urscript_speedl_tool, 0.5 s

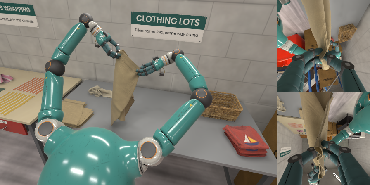R 18 387 863, -90 43 -7, 10 5 -99, 0, tips 0 -15 145, 12 1 147, -12 0 146. L -100 291 877, 71 68 -16, 42 -24 88, 0, tips 0 5 145, 12 -11 147, -12 -12 146. Base. Camera 828, 2 52 85, 100 -4 0

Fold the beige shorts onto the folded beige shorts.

speedl(in_tool([-0.041, -0.019, -0.036, 0.29, 0.46, -0.02]), a=5) # right
rq_move(255) # right
set_thumb([0.000, 0.000, 0.000]) # right
set_index([0.000, 0.000, 0.000]) # right
set_middle([0.000, 0.000, 0.000]) # right
speedl(in_tool([0.034, 0.017, -0.014, -0.15, 0.02, -0.02]), a=5) # left
rq_move(255) # left
set_thumb([0.000, 0.000, 0.000]) # left
set_index([0.000, 0.000, 0.000]) # left
set_middle([0.000, 0.000, 0.000]) # left
set_base([0.000, 0.000, 0.000])
